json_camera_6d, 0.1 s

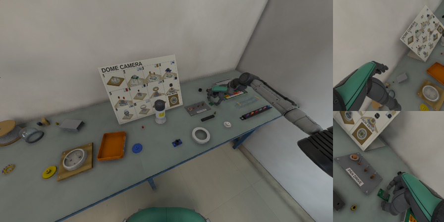R 284 -60 678, 0 67 74, -62 -58 53, 23, tips 14 20 124, 15 73 125, 6 43 74, -10 40 66, -21 39 59. L -445 -45 240, 0 68 73, 0 73 -68, 96, tips 15 12 123, 21 -106 124, 4 -106 125, -13 -107 122, -28 -104 102. Base. Head 0 32. Camera 1179, 0 -68 -73
{"right": {"position": [0.284, -0.060, 0.678], "rotation": [-0.787, 0.458, -0.413, -0.616, -0.584, 0.528], "gripper": 0.023, "thumb": [0.014, 0.020, 0.124], "index": [0.015, 0.073, 0.125], "middle": [0.006, 0.043, 0.074], "ring": [-0.010, 0.040, 0.066], "little": [-0.021, 0.039, 0.059]}, "left": {"position": [-0.445, -0.045, 0.240], "rotation": [1.000, 0.000, -0.001, -0.001, 0.735, -0.678], "gripper": 0.096, "thumb": [0.015, 0.012, 0.123], "index": [0.021, -0.106, 0.124], "middle": [0.004, -0.106, 0.125], "ring": [-0.013, -0.107, 0.122], "little": [-0.028, -0.104, 0.102]}, "base": [0.000, 0.000, 0.000], "head": [-0.001, 0.563]}

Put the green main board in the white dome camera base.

{"right": {"position": [0.285, -0.060, 0.678], "rotation": [-0.787, 0.457, -0.413, -0.616, -0.584, 0.528], "gripper": 0.023, "thumb": [0.015, 0.020, 0.124], "index": [0.015, 0.073, 0.125], "middle": [0.006, 0.043, 0.074], "ring": [-0.010, 0.040, 0.066], "little": [-0.021, 0.039, 0.060]}, "left": {"position": [-0.445, -0.045, 0.241], "rotation": [1.000, 0.001, -0.001, -0.001, 0.735, -0.678], "gripper": 0.096, "thumb": [0.015, 0.012, 0.123], "index": [0.021, -0.106, 0.124], "middle": [0.004, -0.106, 0.125], "ring": [-0.013, -0.107, 0.122], "little": [-0.028, -0.104, 0.102]}, "base": [0.000, 0.000, 0.000], "head": [0.000, 0.563]}
